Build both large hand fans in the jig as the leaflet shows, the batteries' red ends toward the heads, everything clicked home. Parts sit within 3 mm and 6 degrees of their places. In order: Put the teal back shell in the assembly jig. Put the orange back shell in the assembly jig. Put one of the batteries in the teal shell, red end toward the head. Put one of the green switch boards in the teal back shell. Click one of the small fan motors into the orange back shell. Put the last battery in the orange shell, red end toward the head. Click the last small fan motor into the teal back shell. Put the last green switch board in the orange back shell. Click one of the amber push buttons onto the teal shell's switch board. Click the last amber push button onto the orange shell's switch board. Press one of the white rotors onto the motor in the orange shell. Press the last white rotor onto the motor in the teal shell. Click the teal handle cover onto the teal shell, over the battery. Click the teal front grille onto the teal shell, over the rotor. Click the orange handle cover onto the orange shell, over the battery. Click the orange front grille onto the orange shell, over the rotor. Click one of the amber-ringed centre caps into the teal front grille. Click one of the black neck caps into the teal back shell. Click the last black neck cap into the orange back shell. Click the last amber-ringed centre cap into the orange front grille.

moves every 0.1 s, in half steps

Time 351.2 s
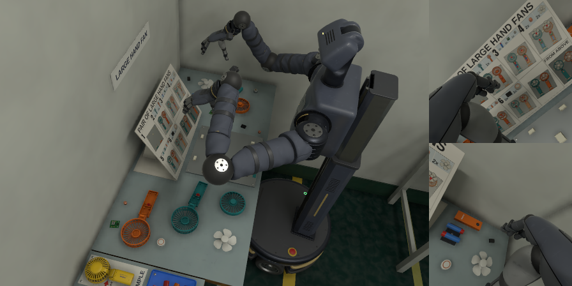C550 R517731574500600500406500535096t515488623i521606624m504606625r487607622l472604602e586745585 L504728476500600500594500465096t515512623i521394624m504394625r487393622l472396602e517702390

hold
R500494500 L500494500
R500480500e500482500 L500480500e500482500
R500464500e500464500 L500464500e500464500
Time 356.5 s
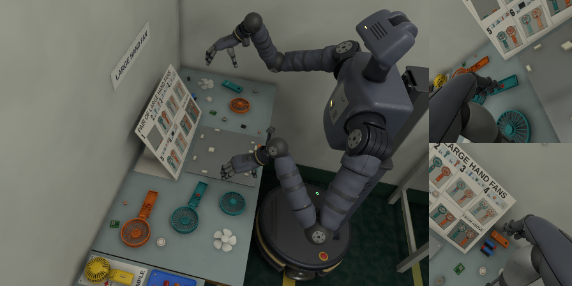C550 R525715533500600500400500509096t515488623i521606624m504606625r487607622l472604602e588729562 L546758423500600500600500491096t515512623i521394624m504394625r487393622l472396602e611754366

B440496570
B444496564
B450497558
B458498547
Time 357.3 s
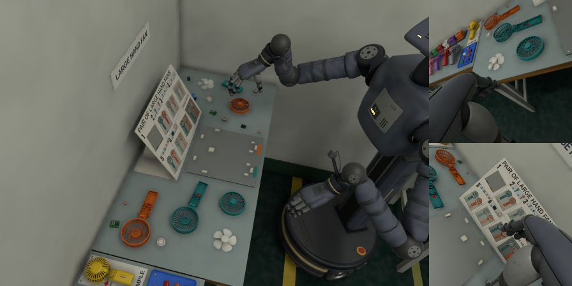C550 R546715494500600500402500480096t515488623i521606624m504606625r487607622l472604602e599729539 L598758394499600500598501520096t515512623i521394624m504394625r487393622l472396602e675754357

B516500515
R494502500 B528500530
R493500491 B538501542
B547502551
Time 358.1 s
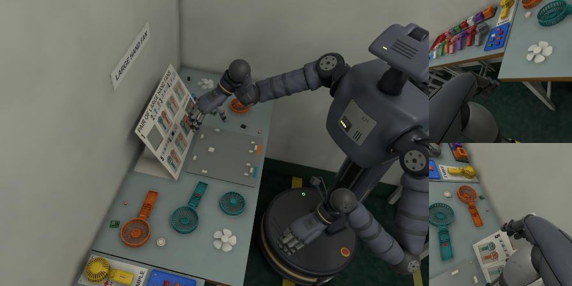C550 R508715443500600500410500456096t515488623i521606624m504606625r487607622l472604602e547729500 L584758360500600500590500544096t515512623i521394624m504394625r487393622l472396602e668754344

B563504565
B560504561
B554503556
B546503547
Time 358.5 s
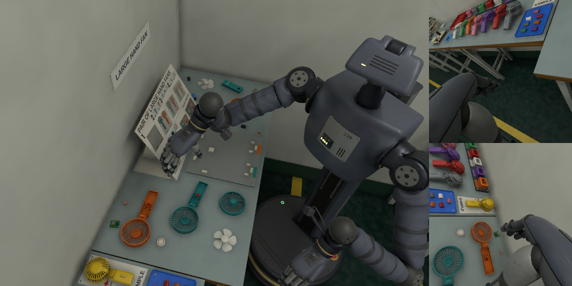C550 R490716399500600500420500439096t515488623i521606624m504606625r487607622l472604602e518729464 L580759332500600500580500561096t515512623i521394624m504394625r487393622l472396602e667754334

B537502538
L503498503 B527501526
L501498504 B515501514
R500498508 L500496506 B505501504
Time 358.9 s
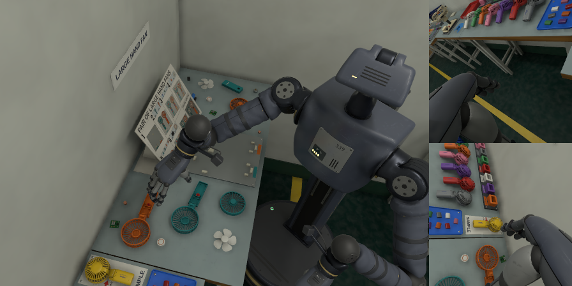C550 R485715379500600501426500433096t515488623i521606624m504606625r487607622l472604602e507729445 L580759320500600501574500567096t515512623i521394624m504394625r487393622l472396602e666754329

B500501494
B499501484
B500501476
R498502501 L496502499 B500501468
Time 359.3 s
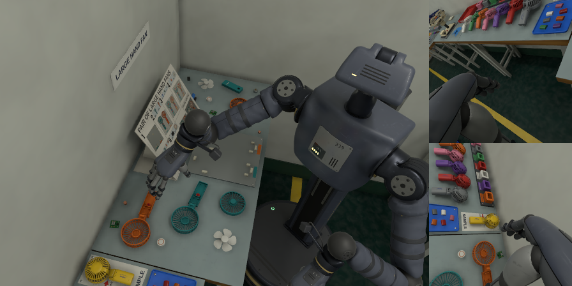C550 R483715384500600500424500435096t515488623i521606624m504606625r487607622l472604602e507729450 L578758322500600500576500565096t515512623i521394624m504394625r487393622l472396602e662754327

B500501460
R499498504 B500501452
B500501446
B500501440
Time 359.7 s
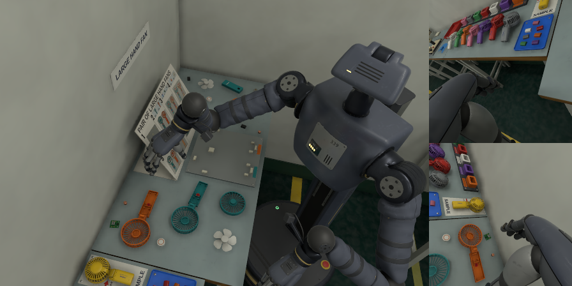C550 R477715407500600500415500447096t515488623i521606624m504606625r487607622l472604602e511729468 L561758331500600500585500553096t515512623i521394624m504394625r487393622l472396602e646754324

B500501435
B501501430
R501500502 B501501426
L499500502 B500501423
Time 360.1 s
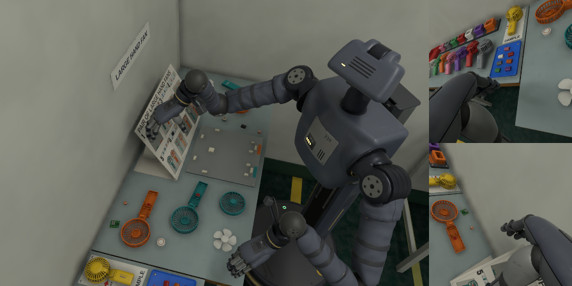C550 R475715439500600500406500466096t515488623i521606624m504606625r487607622l472604602e522729491 L541758347500600500594500534096t515512623i521394624m504394625r487393622l472396602e623754322

B500501421
B500501420
B501501420
B501501420
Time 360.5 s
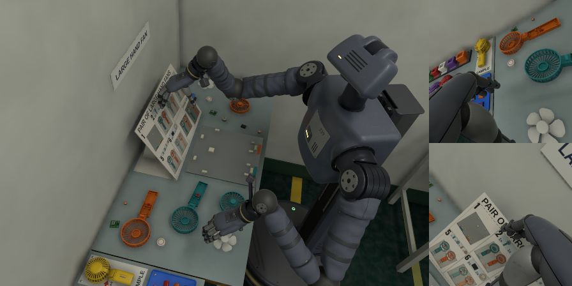C550 R481715472500600500401500488096t515488623i521606624m504606625r487607622l472604602e540729516 L525758369500600500599500512096t515512623i521394624m504394625r487393622l472396602e596754327

B501501421
B500501424
L502498499 B500501428
B501501433
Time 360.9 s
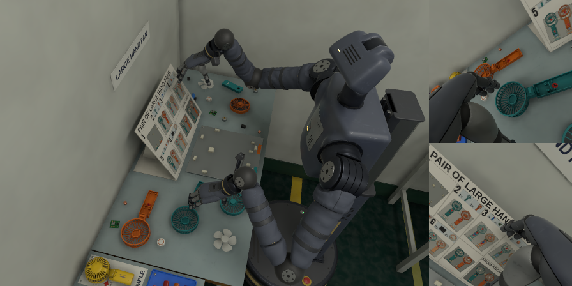C550 R495715506500600500401500511096t515488623i521606624m504606625r487607622l472604602e562729534 L513758395500600500599500488096t515512623i521394624m504394625r487393622l472396602e573754338

B501501438
B501501443
B501501449
B501501456
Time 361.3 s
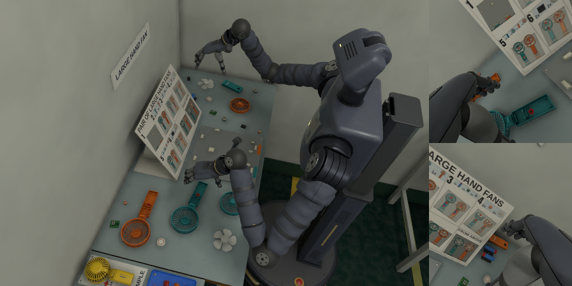C550 R513715532500600500405500532096t515488623i521606624m504606625r487607622l472604602e582729544 L508758419500600500595500468096t515512623i521394624m504394625r487393622l472396602e557754349

L501500498 B501501464
B501501472
R497500497 B500501480
L499500498 B500501489
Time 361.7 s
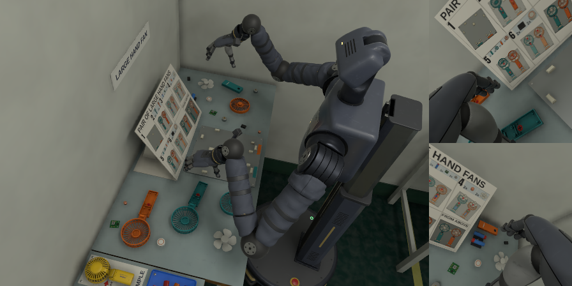C550 R523715542500600500408500540096t515488623i521606624m504606625r487607622l472604602e592729548 L507758430500600500592500460096t515512623i521394624m504394625r487393622l472396602e550754356

R499498498
hold
hold
hold
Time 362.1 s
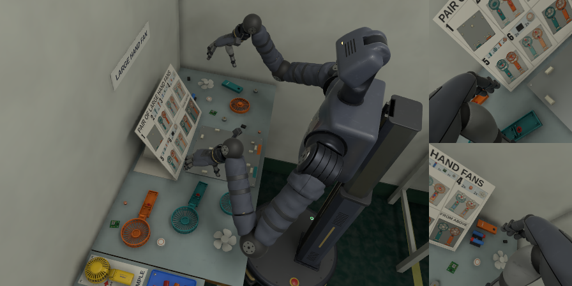C550 R523715542500600500409500541096t515488623i521606624m504606625r487607622l472604602e592729548 L507758431500600500591500459096t515512623i521394624m504394625r487393622l472396602e549754356

hold
B500500500
Li499500500m500504500
Li498500500m500524497r500516501l500505502
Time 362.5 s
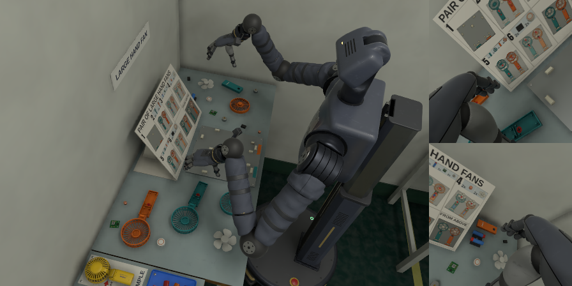C550 R523715542500600500409500541096t515488623i521606624m504606625r487607622l472604602e592729548 L507758431500600500591500459096t515512623i520394624m504397625r488394622l472396602e549754356

Li496500500m501550480r500544493l502529507
Li495500500m502554456r502561465l506557491
Lm502532457r503546448l507557463
Lm501511475r502518458l505532453
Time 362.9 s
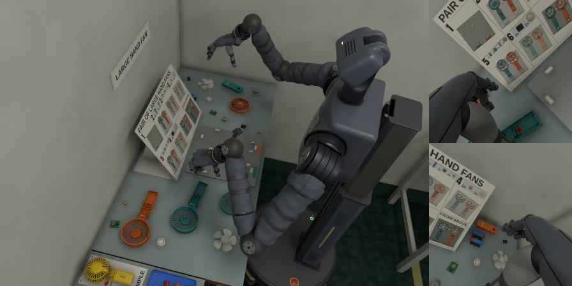C550 R523715542500600500409500541096t515488623i521606624m504606625r487607622l472604602e592729548 L507758431500600500591500459072t515512623i516395624m506454585r489458588l478455592e549754356

Lr501503482l501506470
Lm500501495r500500497l500499488
Lr500500498l500499497
Lr500499497l500500498
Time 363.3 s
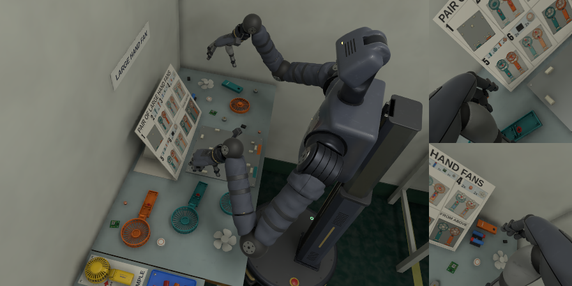C550 R523715542500600500409500541096t515488623i521606624m504606625r487607622l472604602e592729548 L507758431500600500591500459071t515512623i515396624m506456574r490460569l479461561e549754356

Ri501500500m501500500r500484501l500495502 Lr500500498
Ri502500500r500456492l502471507 Lr500500498
Ri502500500m502500500r502439465l506443491
Rr503454448l507443463
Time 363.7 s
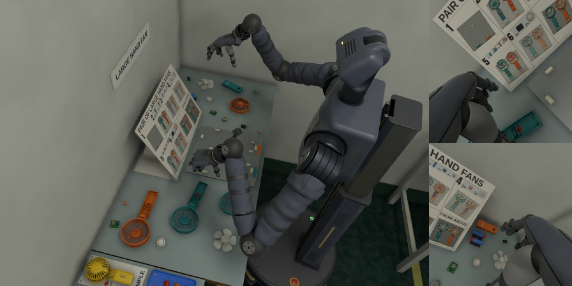C550 R523715542500600500409500541096t515488623i523605624m506606625r489548599l476556602e592729548 L507758431500600500591500459071t515512623i515396624m506456574r490459567l478461560e549754356

Rl504469455
Rl500493469
Rl500500490
Rt500502501i500496501m500498500r500501496l501501495 Lt500498501i500502501
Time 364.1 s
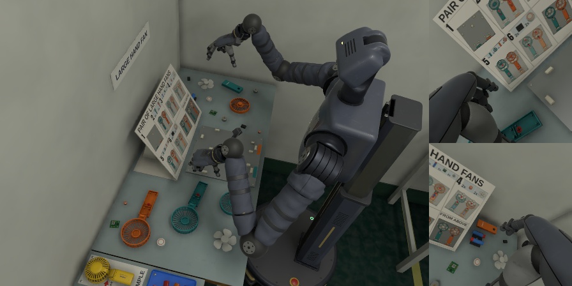C550 R523715542500600500409500541096t515488623i523606624m506606625r490539570l478538562e592729548 L507758431500600500591500459071t515512623i515396624m506456574r490459567l478461560e549754356

R491514505500498500500t500511501i500486501m500489500r500501496e510500507 L494508487t500489501i500511501
R478532510t500511501i500486501m500488500e521498517 L488520472500498500500t500488501i500512501
R466550518500496500500t500513500i501489500m500488500e530496525 L480534454t500487501i500512500
R455566523500494500500t500512500i501489500m500488500e528502517 L474546437500496500500i500510500
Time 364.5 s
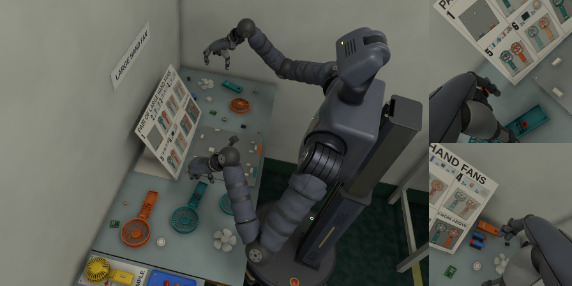C550 R517723545500600500408500538073t515502624i524589626m506592625r490540566l479539559e596729551 L504764423500600500592500461049t515498627i515411626m506456574r490459567l478461560e553753349

R449576527500492500500t500513500i500489500m500488500 L469552430i500511500
R448578527501492502500t500514500i500489500m500488500 L469550430500496500500t500497498i500511500
R446580528501492502500t500512500i500488500m500488500 L475542441t500492499i500511500
R446578528501492502500t500510500i500488500m500488500e489524476 L484530459t500490500i500505500
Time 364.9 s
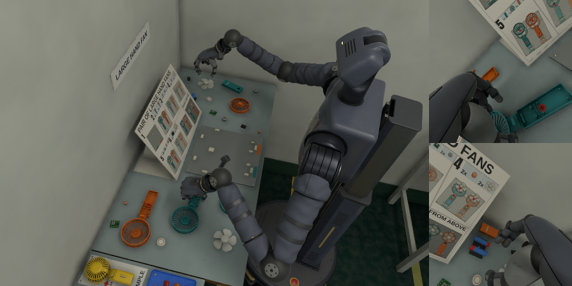C550 R505741552501600500405501532042t515518624i524573626m506576625r490540566l479539559e598732550 L498774409500600500593500463035t515491624i515425626m506456574r490459567l478461560e563748336

R446580528501494502500t500509500i500494500m500489500e484522473 L491516477499498502500t500489500i500504500
R446580528501494502500t500507500i500495500m500495500 L496506493t500497500i500503499
R448578529500492500500t500503500m500496500 Lt501486498i502518496m500500499r500500498l500499498
R448578527500492500500t500500499m500499500 L500500500t500496500i499500500m500500501r500500499l501500500
